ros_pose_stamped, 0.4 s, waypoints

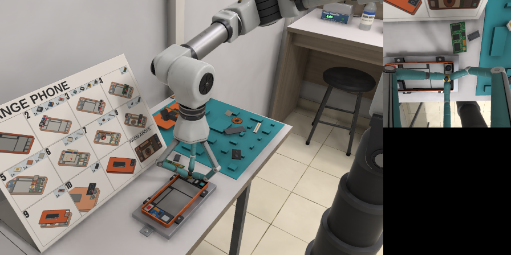R 390 130 19, 0 0 -100, -56 -83 0, 13, tips 0 -13 167, 11 7 167, -12 6 167. Base. Camera 50 680 626, 43 -70 -56, -84 -54 3
pose: {position: {x: 0.3898, y: 0.1298, z: 0.0187}, orientation: {x: 0.957, y: -0.291, z: 0.000, w: 0.002}}
gripper: {position: 0.0132}
thumb: {thumb_x: 0.0000, thumb_y: -0.0129, thumb_z: 0.1668}
index: {index_x: 0.0109, index_y: 0.0067, index_z: 0.1671}
middle: {middle_x: -0.0116, middle_y: 0.0065, middle_z: 0.1668}
base: {forward: 0.0000, left: 0.0000, turn_left: 0.000}

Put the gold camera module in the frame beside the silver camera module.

pose: {position: {x: 0.3909, y: 0.1296, z: 0.0058}, orientation: {x: 0.957, y: -0.291, z: 0.000, w: 0.001}}
gripper: {position: 0.0000}
thumb: {thumb_x: 0.0000, thumb_y: -0.0092, thumb_z: 0.1651}
index: {index_x: 0.0070, index_y: 0.0038, index_z: 0.1644}
middle: {middle_x: -0.0084, middle_y: 0.0037, middle_z: 0.1649}
base: {forward: 0.0000, left: 0.0001, turn_left: 0.000}
